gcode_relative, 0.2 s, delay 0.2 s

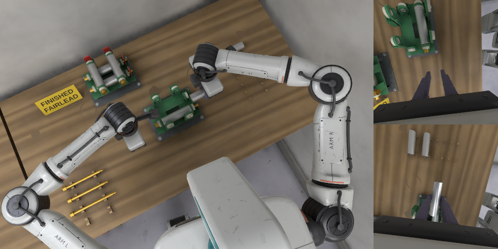R 514 -114 124, 0 -5 -100, -99 -15 0, 29. L 437 152 100, -2 -1 -100, -99 -15 2, 33. Base. Camera 187 57 1128, 23 -7 -97, -32 -95 -1

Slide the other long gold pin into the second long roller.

T1 G91 G1 X5.1 Y42.9 Z10.9 A-0.4 B-0.2 C-0.1 S0.0
T2 G91 G1 X-22.1 Y43.9 Z-4.4 A0.2 B0.9 C0.0 S32.8
